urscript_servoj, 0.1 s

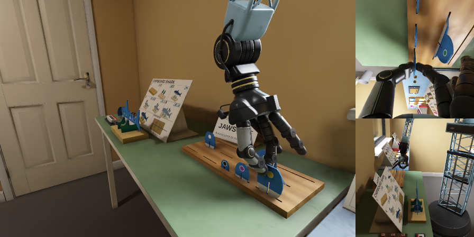R joints 84 80 31 106 71 -50 -102, 296 -521 86, -24 -24 -94, 65 -76 3, 0, tips 0 -10 175, 30 115 165, 0 9 178, -30 113 167. Torso joints 818. Camera -100 -380 298, 96 15 -25, 15 -99 -2
servoj([1.4720, 1.4036, 0.5412, 1.8463, 1.2450, -0.8667, -1.7723])
rq_move(255)
set_thumb([0.000, -0.010, 0.175])
set_index([0.030, 0.115, 0.165])
set_middle([0.000, 0.009, 0.178])
set_ring([-0.030, 0.113, 0.167])
set_torso([0.818])

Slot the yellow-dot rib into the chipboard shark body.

servoj([1.4803, 1.3691, 0.5428, 1.8947, 1.2005, -0.8602, -1.7273])
set_thumb([0.000, 0.009, 0.165])
set_index([0.030, 0.107, 0.170])
set_middle([0.000, -0.021, 0.160])
set_ring([-0.030, 0.106, 0.171])
